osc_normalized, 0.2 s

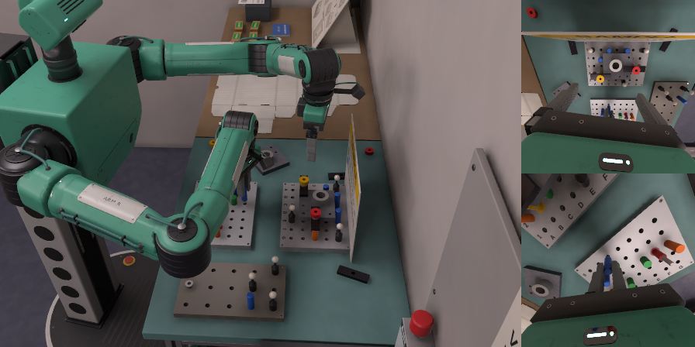R 470 33 935, -1 1 -100, -34 -94 0, 14. L 651 69 1098, 0 0 -100, 0 -100 0, 110. Camera 790 -939 1886, -20 72 -66, 97 24 -3

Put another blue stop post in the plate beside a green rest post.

[-0.002, 0.000, -0.018, -0.009, -0.008, 0.000, 0.99, 0.000, 0.000, 0.000, 0.000, 0.000, 0.000, -1.00]
